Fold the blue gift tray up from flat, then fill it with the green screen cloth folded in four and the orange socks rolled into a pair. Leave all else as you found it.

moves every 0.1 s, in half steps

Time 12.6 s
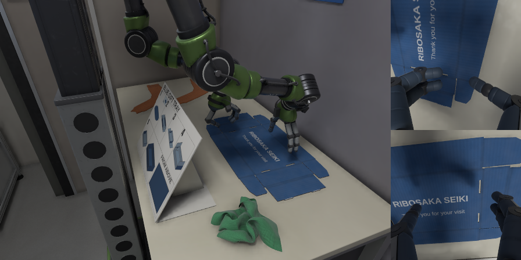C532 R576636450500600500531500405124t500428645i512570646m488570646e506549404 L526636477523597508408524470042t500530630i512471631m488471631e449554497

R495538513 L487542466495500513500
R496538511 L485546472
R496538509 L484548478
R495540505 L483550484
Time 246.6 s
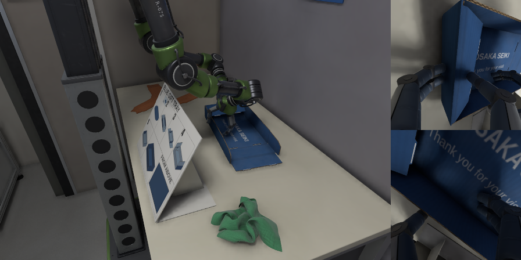C532 R520647494468594509578532445074t500453645i512545647m488545647e484563440 L531643534513589457519455413038t500528645i512474647m488473647e450564542

Ri500522498
hold
L500500500500500500500
Rt500500501
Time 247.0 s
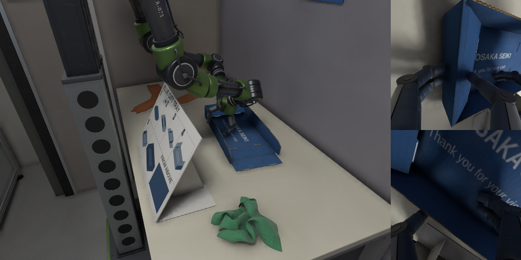C532 R520647494468594509578532445075t500453645i512545646m488545647e484563440 L531644535513590458519456412038t500528645i512473647m488473647e450564542

hold
hold
hold
Rt500501500 L499502496505500503500i500502500m500503500
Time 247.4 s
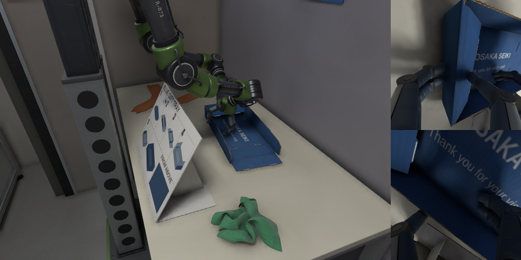C532 R520647494468594509578532445075t500453646i512545646m488545647e484563440 L531644535513589457519455412038t500528645i512473647m488473647e450564542

Ri500522498 L499504496509498506500t500499500i500505500m500506500
L499506494515498507500t500500501i500505500
Rt500501500 L499508496517498506500t500501500i500505500m500506500
L499508496521500507500t500499500i500505500m500501500
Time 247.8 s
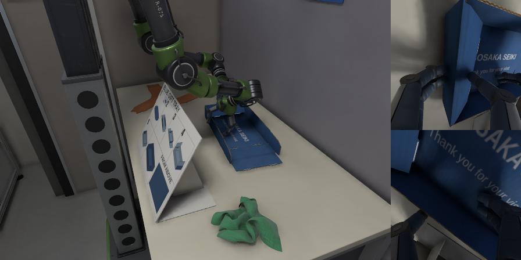C532 R520647494468594509578532445075t500453646i512545646m488545647e484563440 L531644534510593464521462410034t500529646i512478647m488479647e449564541

L499508496523500505500t500496499i500502499m500503499
L500508498525500507500t500492498i500503499m500504498
L500508500525500505500
L500508500525500505500m500504499
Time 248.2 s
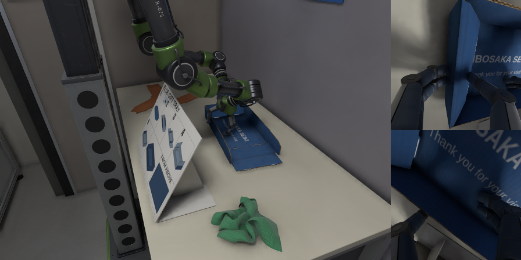C532 R520647494468594510578532446075t500453646i512545646m488545647e484563440 L531645534507597476522475406029t500526645i512480646m488481646e447564540

L498508502525500505500i500502499
L498508502527500506500
L499506504527498508500
L499506504523498505500
